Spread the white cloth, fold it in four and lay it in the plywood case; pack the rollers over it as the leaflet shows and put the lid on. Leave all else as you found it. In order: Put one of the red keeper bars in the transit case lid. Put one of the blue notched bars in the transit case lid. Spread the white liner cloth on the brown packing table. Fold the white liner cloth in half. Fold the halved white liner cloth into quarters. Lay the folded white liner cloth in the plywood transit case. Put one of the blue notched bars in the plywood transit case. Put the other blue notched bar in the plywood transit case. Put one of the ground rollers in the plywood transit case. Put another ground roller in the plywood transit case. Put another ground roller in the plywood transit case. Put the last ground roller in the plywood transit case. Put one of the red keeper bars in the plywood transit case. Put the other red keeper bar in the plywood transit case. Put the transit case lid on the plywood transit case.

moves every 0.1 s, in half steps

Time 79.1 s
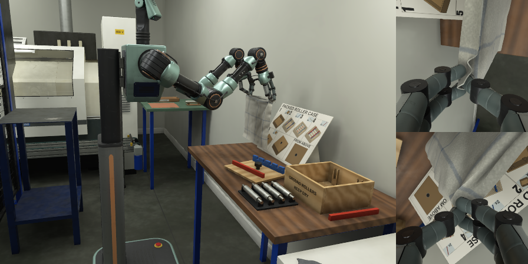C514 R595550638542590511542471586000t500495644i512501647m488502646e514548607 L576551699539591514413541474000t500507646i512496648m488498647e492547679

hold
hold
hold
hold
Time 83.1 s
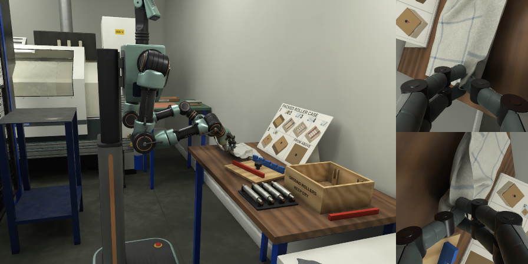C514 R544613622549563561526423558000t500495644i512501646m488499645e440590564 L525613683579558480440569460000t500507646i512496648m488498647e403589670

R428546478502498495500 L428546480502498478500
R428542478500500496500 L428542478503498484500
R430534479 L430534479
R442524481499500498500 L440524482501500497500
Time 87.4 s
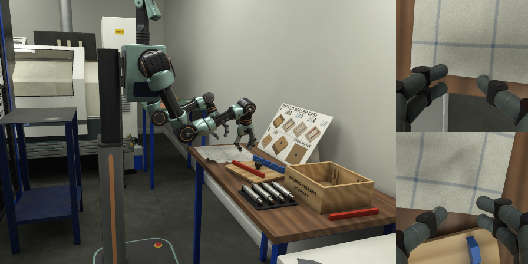C514 R565613625506596526590483539032t500475645i512524646m488524647e489581587 L540615690534592478408528473032t500525645i512476647m488476647e447587680

R565494531470528511500 L579492507512504527500
R554500525470526505500 L577492501516504526500
R548506520473524502500 L578492496520504525500
R530504512480516499500 L568494494520504520500
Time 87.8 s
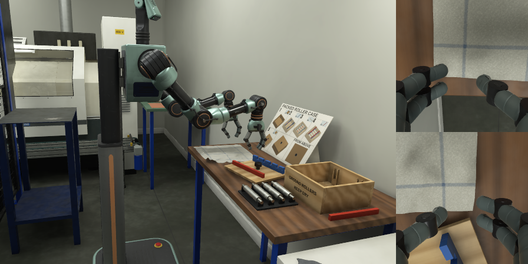C514 R578614631502600504597497523032t500475645i512524646m488524647e504567597 L557614691514598487403511478032t500525645i512476647m488476647e472573680

R510500503 L557496492521502516500
L550496490520502514500
L531494492514500510500
hold
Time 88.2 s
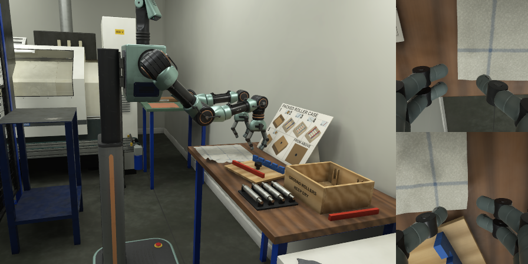C514 R579614631503600500598497520032t500475645i512524646m488524647e505565599 L567614690504600500402503480032t500525645i512476647m488476647e486558679

hold
hold
hold
hold
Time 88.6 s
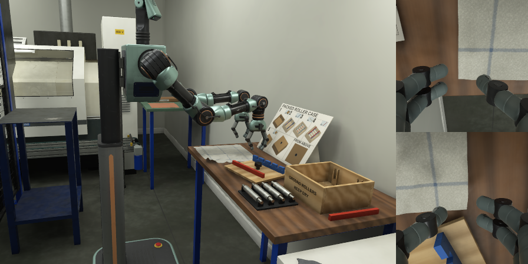C514 R579614631503600500598497520032t500475645i512524646m488524647e505566599 L567614690503600501402503480032t500525645i512476647m488476647e486558679

R497498497 L495496498
hold
hold
hold
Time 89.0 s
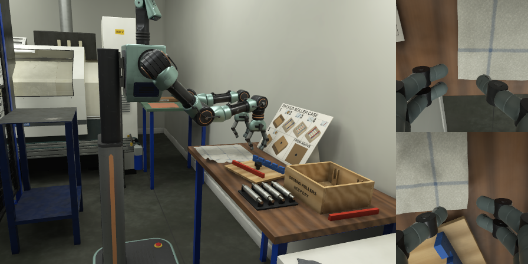C514 R579614631503600500598497520032t500475645i512524646m488524647e505566599 L567614690503600501402503480032t500525645i512476647m488476647e486558679

R502528499500500504500 L498530505498502505500
R504556500499500509500 L497558510497502510500
R504564500 L497564510
R502552499501500502500 L499552503
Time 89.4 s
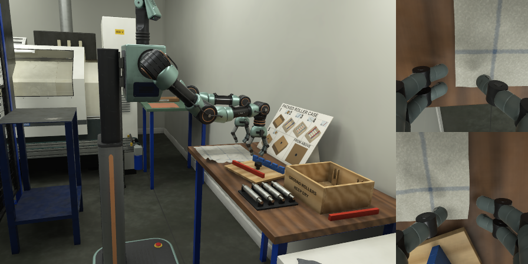C514 R580623631499600500598501520032t500475645i512524646m488524647e508563598 L567623691498600500402498480032t500525645i512476647m488476647e489553683

R496530500 L495530498
hold
hold
R497500499
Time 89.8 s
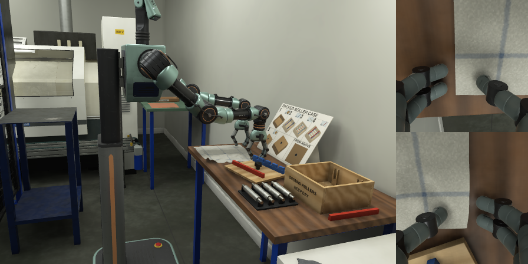C514 R580627631499600500598501520032t500475645i512524646m488524647e508563597 L567627691499600500402499480032t500525645i512476646m488476646e490551683

Rt500504500i500496500m500496500 Lt500497500i500504500m500504500
R496500500m500495500 L491502499t500496500m500505500
R493500498t500505500i500496500m500495500 L489502498t500496500i500505500
R490500497t500504500i500495500m500495500 L486502497t500496500i500505500m500505500
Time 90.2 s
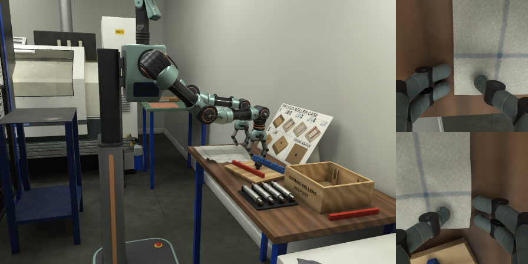C514 R580627631499600500598501520025t500479645i512521646m488521647e508563597 L567627691499600500402499480025t500522645i512480646m488479646e489553683

R490500497t500504500m500495500 Lt500496500i500504500m500504500
Rt500504500i500496500m500495500 L489502498t500496500i500504500m500504500
R493500498t500504500i500495500m500495500 L489502498t500496500i500504500m500504500
R491500499t500504500m500495500 L489502498i500504500m500504500
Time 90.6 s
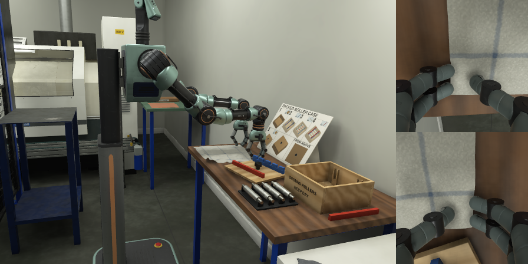C514 R579627631499600500598501520015t500484645i512516646m488515647e507565597 L566627691499600500402499480015t500517645i512484646m488484646e488555682

R491500499t500504500i500495500m500495500 L489502498t500497500i500504500m500504500
R493500498t500504500i500495500m500495500 L489502498t500497500i500504500m500504500
R492500496t500504500i500495500m500495500 L489502498t500497501i500504500m500504500
R490502497t500504500i500495500m500495500 L489502498t500497501i500504500m500504500
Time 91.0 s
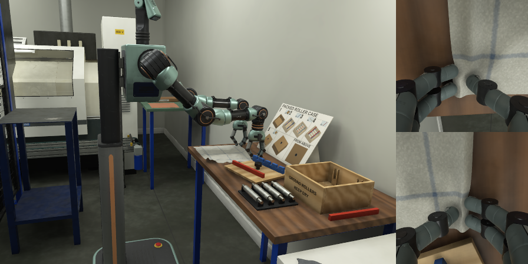C514 R578627630499600500598501520004t500489645i512510647m488510647e505566597 L564627691499600500402499480007t500513645i512488646m488488646e486557682

Rt500504501i500495500m500495500 L489502498t500497501i500505500m500504500
R493502498t500503501i500495500m500495500 L490504497t500496500i500505500m500504500
R493502498t500504500i500495500m500495500 L490504497t500496500i500505500m500504500
R493502498t500505500i500494500m500494500 Lt500496500i500505500m500504500
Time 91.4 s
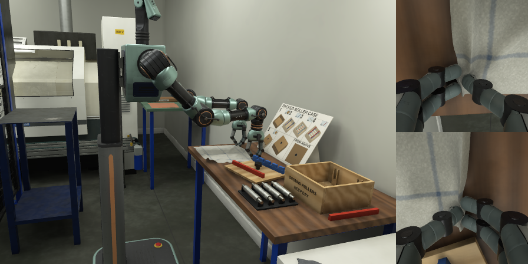C514 R577627630499600500598501520000t500492646i512506647m488506647e504567597 L563627690499600500402499480000t500508645i512492647m488492647e485559681

Rt500505500i500494499 L493504498t500496500i500506499m500505500
Rt500505498i500495498m500495498 Lt500501500i500507499m500506500
Rt500509496i500492496m500492496 Lt500500499i500507499m500507499
Ri500491496m500491496 Lt500496498i500504498m500503498
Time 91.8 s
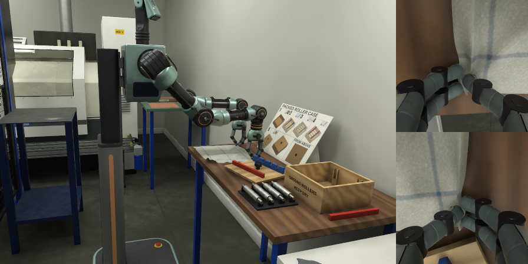C514 R576627630499600500598501520000t500493646i512505648m488505648e504567597 L564627690500600500402499480000t500510646i512494648m488495648e485559681

Lt500491497i500505497m500504497
Li500505497m500504497
Rt500511495i500490496m500490496 Lt500489496i500508497m500507497
R497504499t500515493i500486494m500486494 Lt500486494i500512495m500511495
R497500499 L496502500t500485493
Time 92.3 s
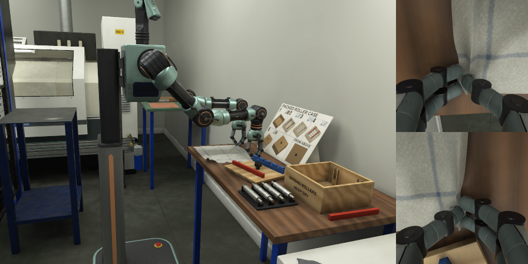C514 R576627630499600500598501520000t500493646i512505648m488505648e504567597 L563627690499600500402499481000t500508646i512493647m488494647e485559681

R497492499 L496494500m500512495
R497480499 L496480500
R497462499 L496462500
R497458497 L496458500i500511495
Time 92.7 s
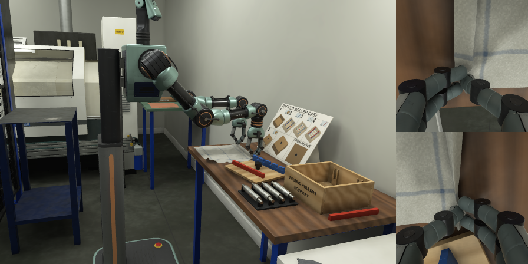C514 R576622630499600500598501520000t500493646i512504648m488504648e504567597 L563622690499600499402499480000t500506645i512500645m488494647e484560680

R497472499 L495474498
hold
hold
R497500499
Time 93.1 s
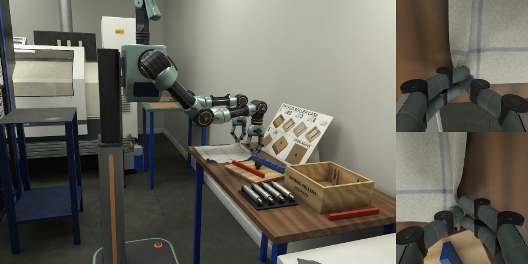C514 R576620630499600500598501520000t500493646i512504648m488504648e504567598 L563620690499600500402499481000t500506645i512500645m488494647e484560680

hold
hold
hold
hold
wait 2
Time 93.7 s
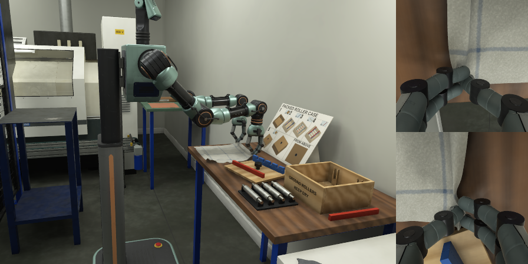C514 R576620630499600500598501520000t500493646i512504648m488504648e504567598 L563620690499600500402499481000t500506645i512500645m488494647e484560680

hold
R490492495515500494500 L487492499489500489500
R480486493529500487500 L477486496480498475500
R471484490536500482500 L470482494475498469500
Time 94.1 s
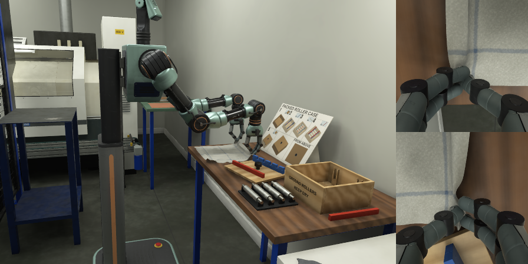C514 R574619630505599514598492520000t500493646i512504648m488504648e499573594 L561619690510599490402508479000t500506645i512500645m488494647e478567680

R469480490537500478500 L467478493478500463500
R468480489535502474500 L466478494479500456500
R468476489532502471500i500487494 L463476493484498451500
R468474489529502468500t500516492 L464474494490496446500
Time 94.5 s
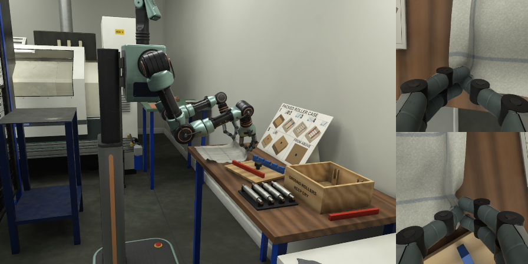C514 R568614628524590537594469514000t500493646i512504648m488504648e483584585 L554614688541588478410536476000t500506645i512500645m488494647e459581679

R461472487527504464500 L459472492495494442500
R456470485526504462500 L453472490499492441500
R449470483526504460500 L446470488502492442500
R446472482527504458500 L441472486502494444500
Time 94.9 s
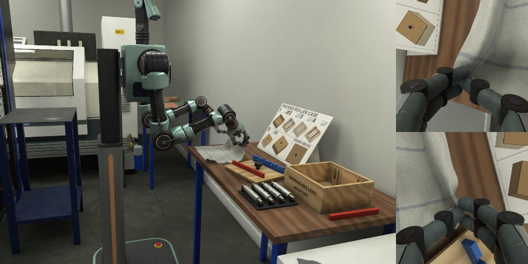C514 R560608626546574550584445505000t500493646i512504648m488504648e461590577 L547608686571567480430566472000t500506645i512500645m488494647e432590673

R461480487518504470500 L458480490502496461500
R483490494508502486500
L501500502
hold
